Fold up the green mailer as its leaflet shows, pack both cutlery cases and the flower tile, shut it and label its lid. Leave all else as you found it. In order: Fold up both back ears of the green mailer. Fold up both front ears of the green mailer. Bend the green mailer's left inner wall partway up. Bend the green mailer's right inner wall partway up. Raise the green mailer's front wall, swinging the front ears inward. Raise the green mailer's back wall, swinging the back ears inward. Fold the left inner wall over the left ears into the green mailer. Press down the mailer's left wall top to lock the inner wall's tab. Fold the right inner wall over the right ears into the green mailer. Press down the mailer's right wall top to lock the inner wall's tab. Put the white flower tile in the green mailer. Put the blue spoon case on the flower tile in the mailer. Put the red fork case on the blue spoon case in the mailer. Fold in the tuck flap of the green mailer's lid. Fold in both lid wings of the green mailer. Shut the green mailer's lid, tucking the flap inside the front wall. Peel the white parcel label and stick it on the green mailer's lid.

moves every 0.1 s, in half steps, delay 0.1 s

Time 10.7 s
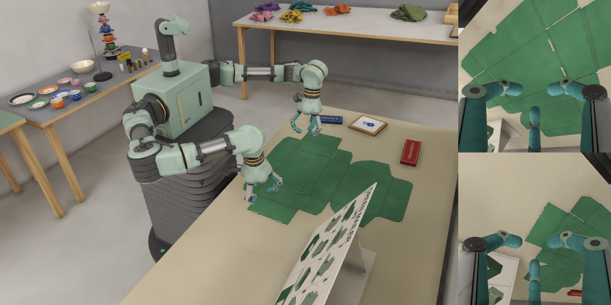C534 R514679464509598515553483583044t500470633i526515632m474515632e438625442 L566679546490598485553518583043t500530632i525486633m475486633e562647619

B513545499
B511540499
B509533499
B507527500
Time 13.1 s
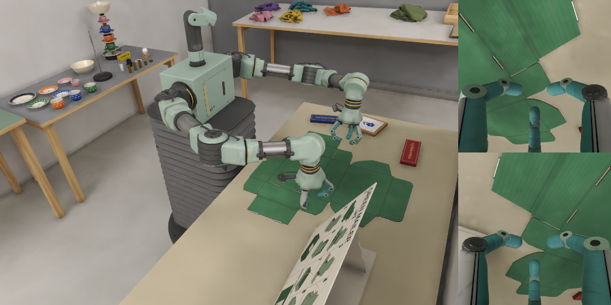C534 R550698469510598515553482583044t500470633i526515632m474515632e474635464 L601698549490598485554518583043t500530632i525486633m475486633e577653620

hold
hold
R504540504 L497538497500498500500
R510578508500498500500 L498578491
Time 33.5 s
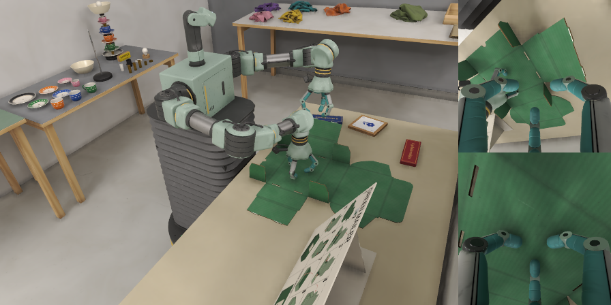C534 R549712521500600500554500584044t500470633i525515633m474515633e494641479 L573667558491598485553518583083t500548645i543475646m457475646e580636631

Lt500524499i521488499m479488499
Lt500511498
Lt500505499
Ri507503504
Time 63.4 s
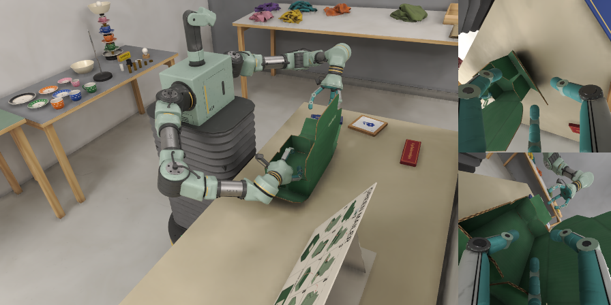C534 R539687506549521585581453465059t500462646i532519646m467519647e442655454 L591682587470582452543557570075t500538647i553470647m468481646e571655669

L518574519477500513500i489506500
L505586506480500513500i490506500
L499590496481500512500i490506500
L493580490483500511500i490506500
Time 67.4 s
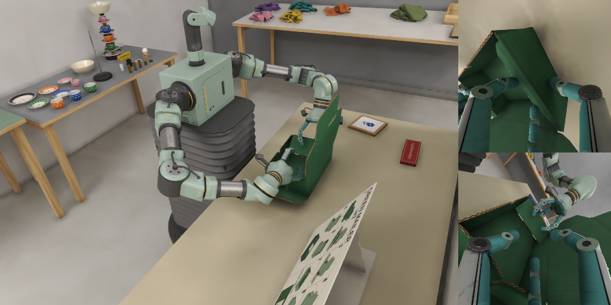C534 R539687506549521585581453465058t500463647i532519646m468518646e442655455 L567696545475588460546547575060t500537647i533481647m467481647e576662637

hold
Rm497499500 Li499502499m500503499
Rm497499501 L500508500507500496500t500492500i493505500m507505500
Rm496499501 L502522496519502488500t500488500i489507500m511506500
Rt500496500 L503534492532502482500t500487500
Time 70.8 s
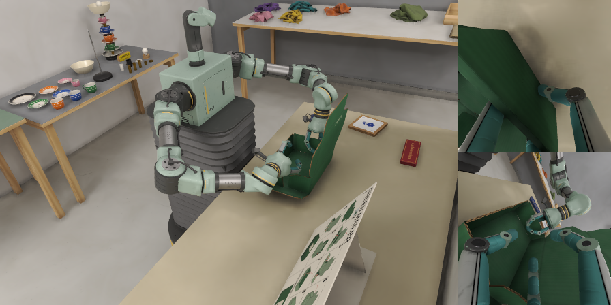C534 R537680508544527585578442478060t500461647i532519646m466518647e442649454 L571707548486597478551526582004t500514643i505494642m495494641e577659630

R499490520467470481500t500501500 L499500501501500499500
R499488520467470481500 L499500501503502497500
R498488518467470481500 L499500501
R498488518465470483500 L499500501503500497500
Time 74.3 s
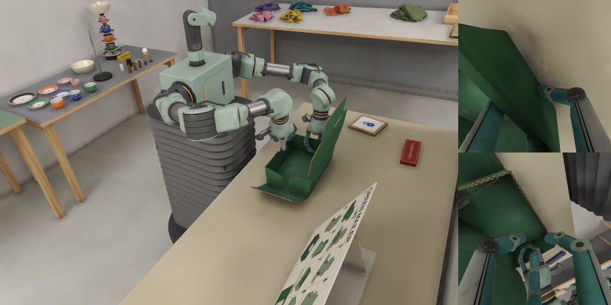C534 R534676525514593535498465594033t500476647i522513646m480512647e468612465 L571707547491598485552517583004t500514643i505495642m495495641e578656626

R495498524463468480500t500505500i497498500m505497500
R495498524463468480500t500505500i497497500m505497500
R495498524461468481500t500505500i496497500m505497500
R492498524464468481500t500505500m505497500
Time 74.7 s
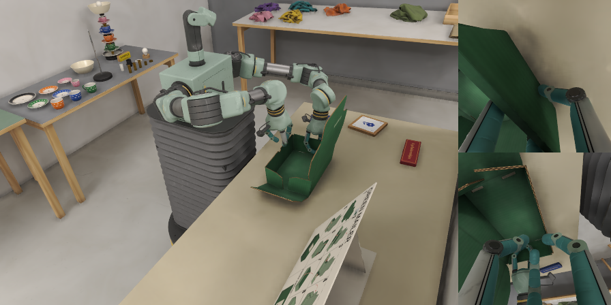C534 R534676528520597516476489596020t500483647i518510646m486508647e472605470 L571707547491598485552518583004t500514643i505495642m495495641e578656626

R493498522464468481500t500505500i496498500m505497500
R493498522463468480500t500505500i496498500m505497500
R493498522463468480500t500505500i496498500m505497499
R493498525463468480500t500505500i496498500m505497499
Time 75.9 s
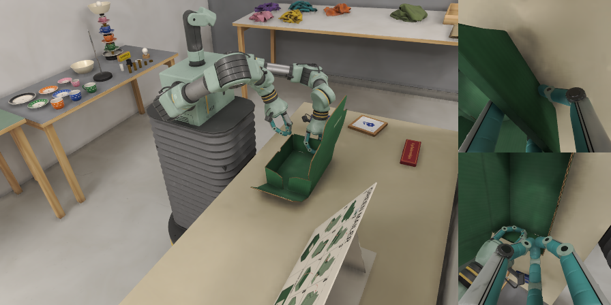C534 R545680550540591487446535577000t500493648i508504648m494505648e496593501 L571707547491598485552518583004t500514643i505494642m495495641e578656626

R568532568
R538518539
hold
hold
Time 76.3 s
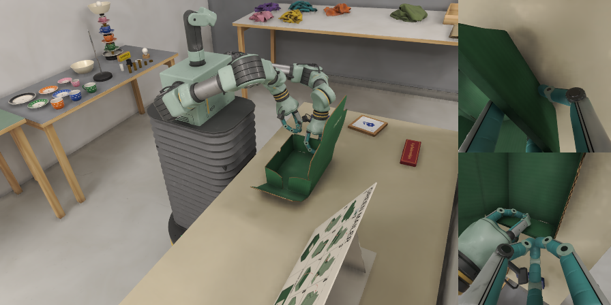C534 R554685559540591487446535577000t500493648i508504647m495504648e504598510 L571707547491598485552518583004t500514643i505494642m495495641e578656626

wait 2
Rm506496496
R496496498
Rt500505497
R497496497
hold
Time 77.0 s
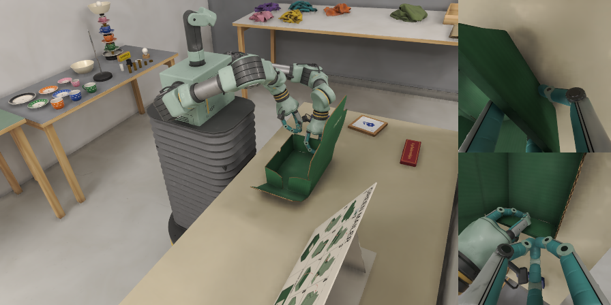C534 R554685559540591488446535577000t500494647i508504647m495505647e504598510 L571707547491598485552518583004t500514643i505494642m495495641e578656626

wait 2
R499508501
R500518503500502500500t500504498m505497497
R500526503
R497526500
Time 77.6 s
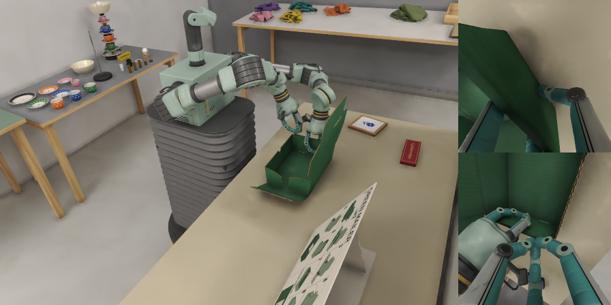C534 R554687559540591487446534577000t500493647i508504647m495505647e505600510 L571707547491598485552518583004t500514643i505494642m495495641e578656626

R496524498 L497502500501500499500
R494524497 L497502500504500499500
R497526497 L497504500506500497500
R499530496i497500499 L497504500506500497500
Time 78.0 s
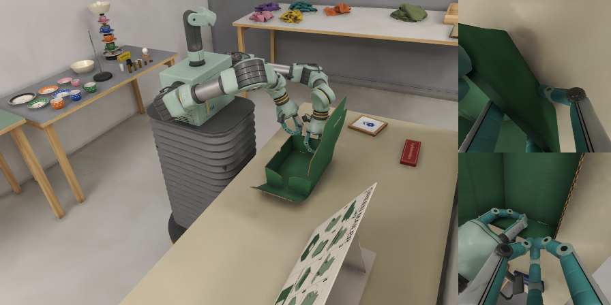C534 R554689559540591487446535577000t500492647i506502645m494504647e506602510 L571707547492599486553516583004t500514643i505494642m495495641e578655625

R499532496t500505497i498501500 L497506500507500496500
R500536494t500505497e510520502 L497506500509500495500
R499538493t500505497i498503501m506499498 L496508498513500494500
R500538492 L496510498515500492500
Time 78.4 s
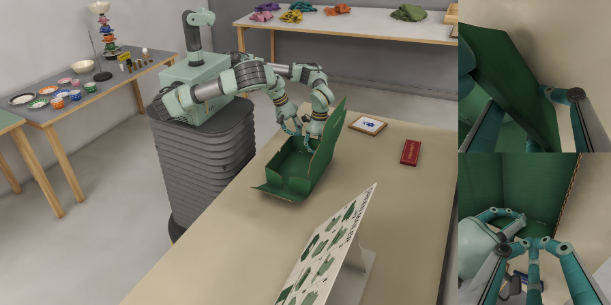C534 R553690559541590488447535577000t500490648i506499643m493501646e506602510 L571707547494599490553512584003t500514643i505495642m495495641e578654622

Rt500506497i499505502 L497510497515500492500
R502538490t500517491i487498494m518494490 L497510500513500494500
Rt500528482i476492482m530487477 L497510500
Rt500533477i470488475m535484469
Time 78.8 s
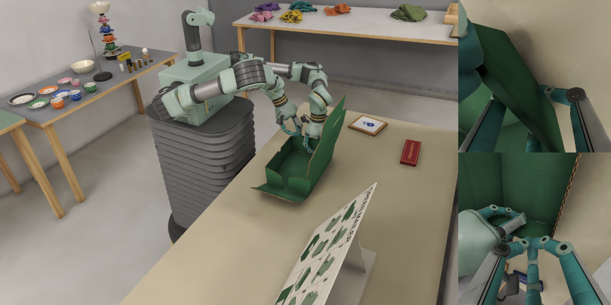C534 R553690559542590488447535577000t500490647i505498642m494500645e506602510 L571707547499600497553503584003t500514643i505495642m495495641e577651618

hold
Rt500532478
Rt500532478
hold
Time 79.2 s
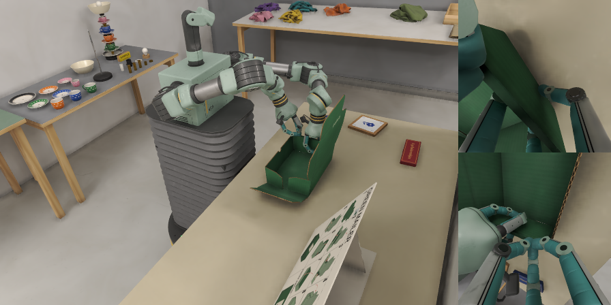C534 R553690559542590488447536577000t500491647i505499642m494500645e506602511 L571707547500600498553502585003t500514643i505495642m495495641e577651618

hold
R500522492t500528482i475489480m530486475 L501502504493500507500
R502508493t500507494i494500495m510497492 L504496507485500511500
R503488494t500481499i519514503m483513501 L504496507485500511500
R499466493t500475500i528520505m474518502 L504496507
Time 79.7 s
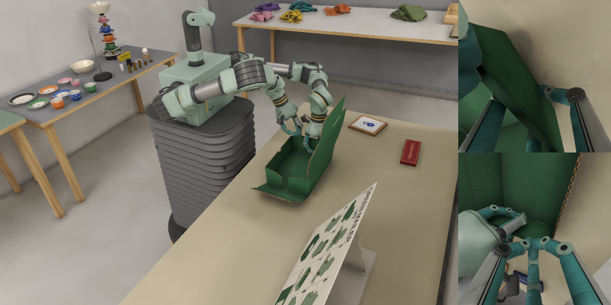C534 R554691559541591488446535577000t500489645i506500641m493502643e506602511 L571707547495600493553509584003t500514643i505495642m495495641e578653621

R480438475501504501500i528519506m470520502 Lt500479488i477516480m522515481
R460422453504508502500t500484501m481512502
R448434428513520505500i507505500m493504500
R450454416521530508500t500496500i502501500e434486403
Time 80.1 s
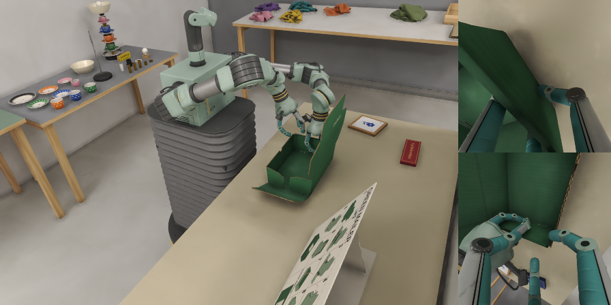C534 R550681553539591488449533580060t500464647i533519647m466520646e499595504 L572707548495599491553510584003t500515644i505495642m495495641e578653623

R456472410525538510500m501499500
R460480409526542511500m501499500
R460482409528542513500
R459484407528544513500 L497498500
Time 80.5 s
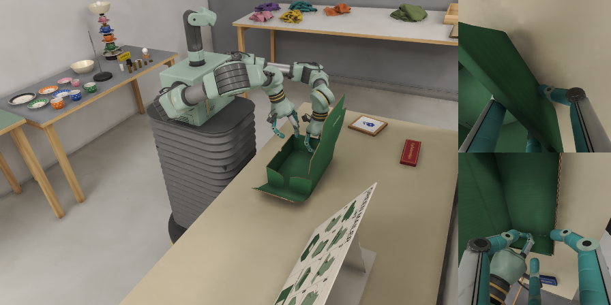C534 R543677539532595493466518592060t500463647i533519647m467519646e488596488 L572707548495599491553510584003t500515644i505495642m495495641e578653623

R460486406529544511500
R459488405529544511500
R461490403528544513500
R459490402528542513500e411530429
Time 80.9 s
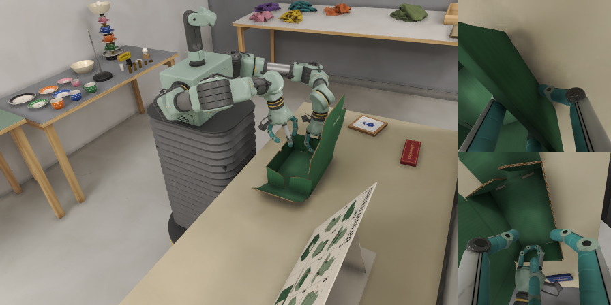C534 R537675524525597502489500599060t500463647i533519647m467519646e475601474 L572707548495599491553510584003t500515644i505495642m495495641e578653623

R459490402528542513500
R459490402526542511500
R459490402526544511500
R459492402526544511500
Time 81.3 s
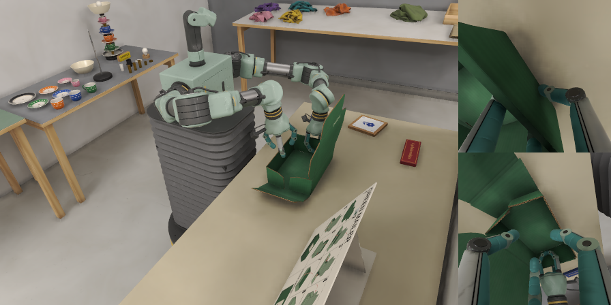C534 R530674507520597513516484597060t500463647i533519647m467519646e460606464 L572707548495599491553510584003t500515644i505495642m495495642e578653623

R459492402528544513500
R459492402529542511500
R459492402529542511500
R458496400528538510500
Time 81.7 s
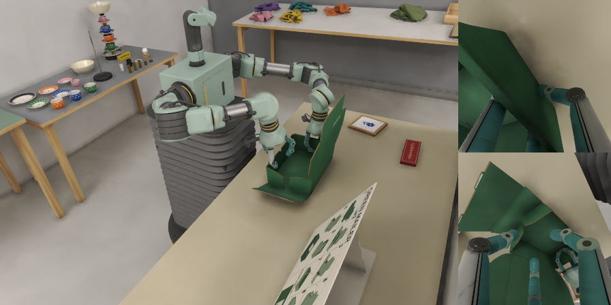C534 R524673491518595524539470587060t500463647i533519647m467519646e446611458 L572707548495599491553510584003t500515644i505495642m495495641e578653623

R456506392530530503500
R455518382531520496500
R452530370532512487500
R452540368531504483500e440560484
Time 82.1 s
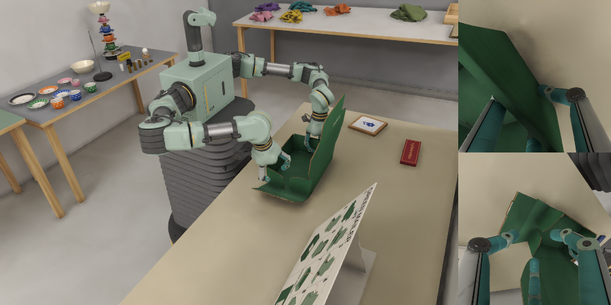C534 R518675475523590536548457577060t500463647i533519647m467519646e433620454 L571707548495599491553510584003t500515644i505495642m495495642e578653623

R458554379531502480500e457562488
R464568401531500480500e478562490
R477596437531500480500e493572493
R491614473528500480500
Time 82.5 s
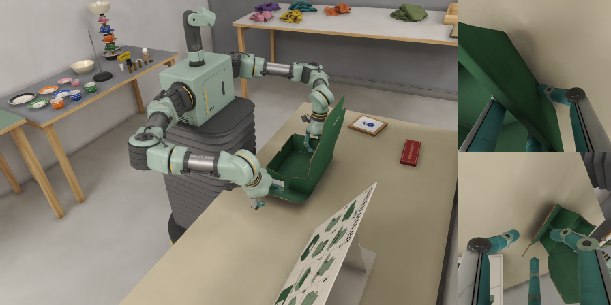C534 R512687458533578553542438566060t500463647i533519647m467519646e427630453 L571707548495599491553510584003t500515644i505495642m495495642e578653623

R501610499523500484500
R506586513520500487500
R512552522520500487500
R514528528522500485500
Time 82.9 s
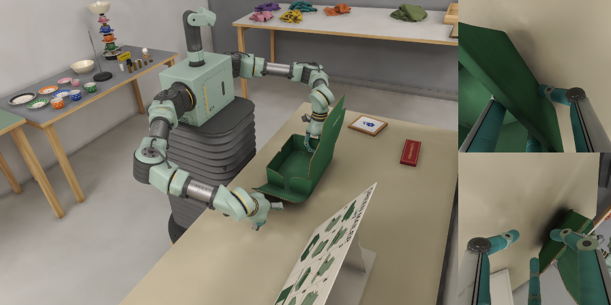C534 R513701459539568562537427557060t500463647i533519647m467519646e429640452 L571707548495599491553510584003t500515644i505495642m495495642e578653623

R515508532529502482500
R515494532535500476500
R515484532541500474500
R518474532542500472500
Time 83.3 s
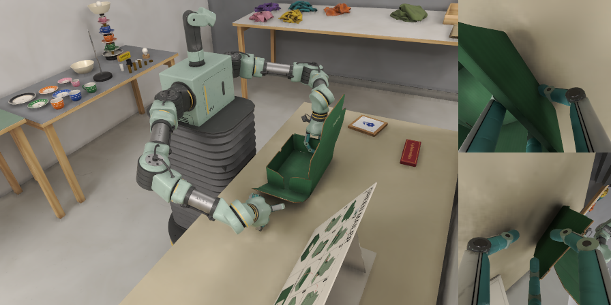C534 R515701463545553572528415545060t500463647i533519647m467519646e429646452 L571707548495599491553510584003t500515644i505495642m495495642e578653623

R522466536541502474500
R525460542538502476500
R529454549528500483500
R533450557517500489500i499501500
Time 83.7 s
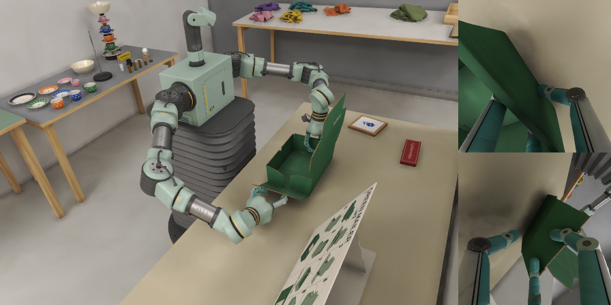C534 R519695469551530581517405526059t500463647i533518647m467519646e430652453 L571707548495599491553510584003t500515644i505495642m495495641e578653623

R537446561503500497500
R537450564493500504500
R539456567485500508500 Lt500478486
R541466571483500511500
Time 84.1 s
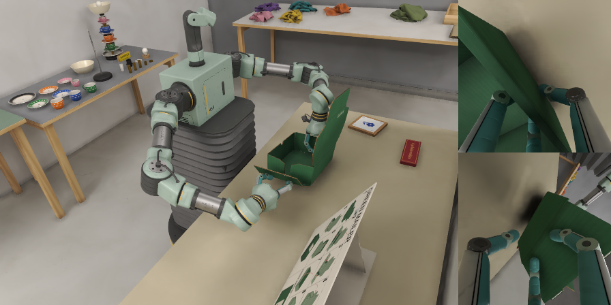C534 R525688479551531581517405526059t500463647i532519647m467518646e431649453 L571707548495599491553511584004t500516644i505495642m495495641e578653623

R542480573487500509500e534472499
R541492568491500505500
R534504558493500504500m500502501
R527508548491500505500
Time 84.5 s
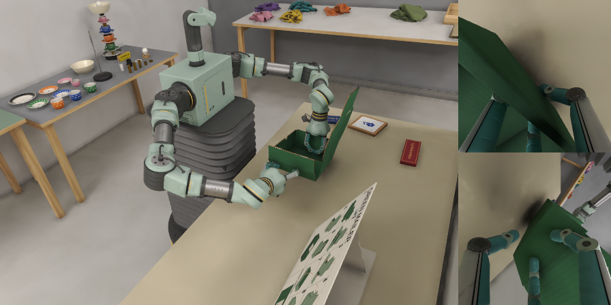C534 R532686490549538578521408532059t500463647i532518646m467519647e435645452 L572707548494599491553511584004t500516644i504495642m495496641e578653624

R522508542487500506500m500501500
R521508538481500512500
R520508533472500517500i501501501
R518510529464500522500
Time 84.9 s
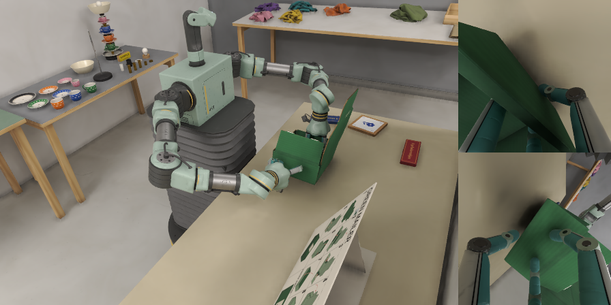C534 R535688494547547575525412540059t500463647i532517646m467519647e439642453 L572707548495599491553510584003t500516644i504496642m494496641e578653624

R516512526456500526500 Lt500477486
R516516526453502529500i500505501
R516520526453502529500i501506502
R514524528453502529500 Li478511481
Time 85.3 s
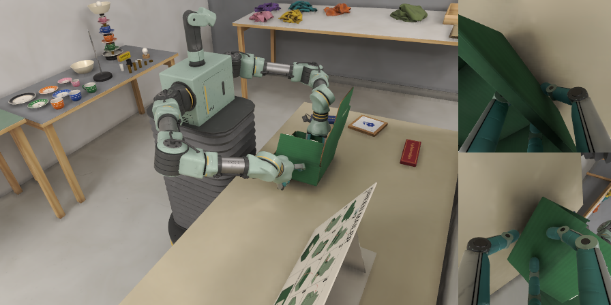C534 R537690496538569561537428558056t500463647i533510644m468516645e446631454 L573708549495600492552510585004t500520646i504500641m494501641e578653624

R514530528452500530500i502511503 Lt500472484m522509482
R513532529453500529500i501515504m498506503
R512526525465500521500i501519504m496508504 Lm522508483
Ri500522504m495512505
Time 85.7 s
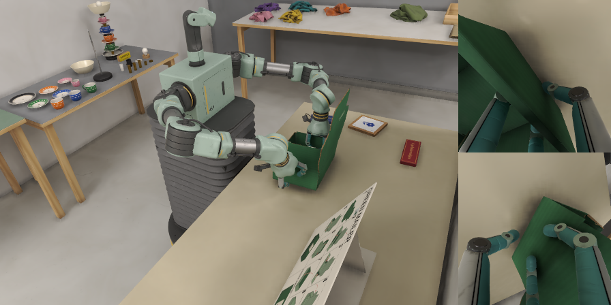C534 R538696497526587541547451574053t500463647i535504645m470509644e457619459 L573708550495600492552509585007t500523647i505503640m495503640e578653624

Ri500525504m495515504
Ri500526503m493517504
Ri500528503m492519504
Ri500529503m492520504
